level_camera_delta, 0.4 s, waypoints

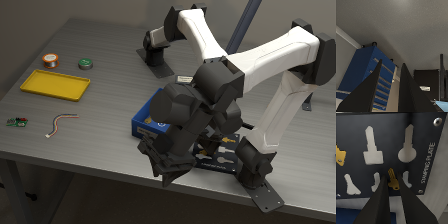R 161 771 732, -18 98 0, -2 -1 -100, 16. L 23 648 527, -48 84 -26, 61 11 -78, 28. Camera 796, 3 66 75, 100 -5 0

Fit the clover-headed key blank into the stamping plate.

R500495501501500500500 L500500500
